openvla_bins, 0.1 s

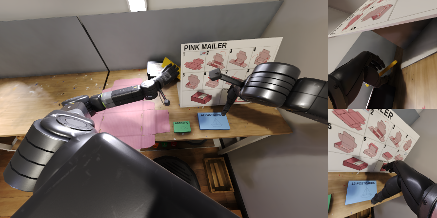R 255 -30 435, 4 52 85, 50 -75 44, 96, tips 15 -12 123, 21 106 124, 4 106 125, -13 107 122, -28 104 102. L 50 -197 650, 14 -32 94, -76 58 31, 27, tips 15 -26 124, 21 -68 125, 4 -69 125, -12 -70 122, -27 -72 109. Base. Head 30 54. Camera 515, -4 -52 -85

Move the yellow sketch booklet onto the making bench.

128 128 128 128 128 128 255 128 128 128 128 128 128 128 128 128 128 128 128 128 128 128 129 126 130 128 130 129 86 128 130 128 128 127 128 128 126 128 128 127 128 128 126 128 128 128 128 128 128
